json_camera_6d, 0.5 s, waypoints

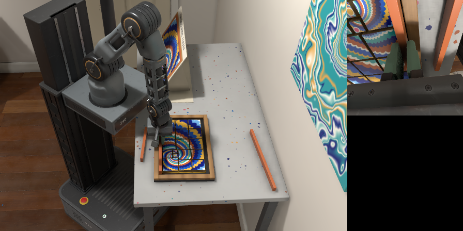R -54 96 1489, -1 68 73, -100 1 -3, 10. Base. Camera 2007, 1 -70 -71
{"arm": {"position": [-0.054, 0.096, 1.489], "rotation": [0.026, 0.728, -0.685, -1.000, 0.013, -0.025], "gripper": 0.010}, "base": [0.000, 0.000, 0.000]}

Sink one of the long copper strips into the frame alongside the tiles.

{"arm": {"position": [-0.056, 0.100, 1.493], "rotation": [0.027, 0.711, -0.702, -1.000, 0.012, -0.025], "gripper": 0.000}, "base": [0.000, 0.000, 0.000]}
